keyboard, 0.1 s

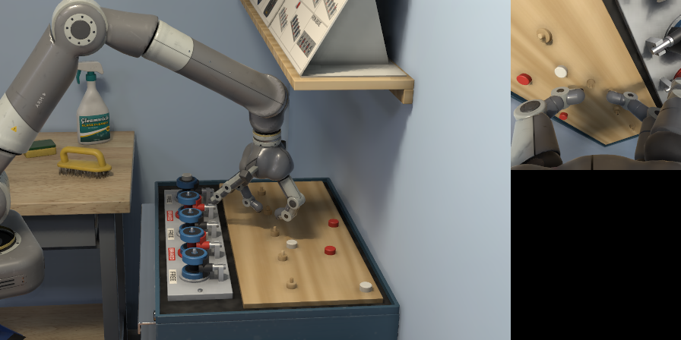R 44 731 1678, 5 99 13, -83 -3 55, 35, tips 0 -30 158, 30 125 157, 0 28 160, -30 125 157. Base. Camera 799, 1 35 94, 100 -2 0

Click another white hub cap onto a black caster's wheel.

> d11 f7 s12 q1
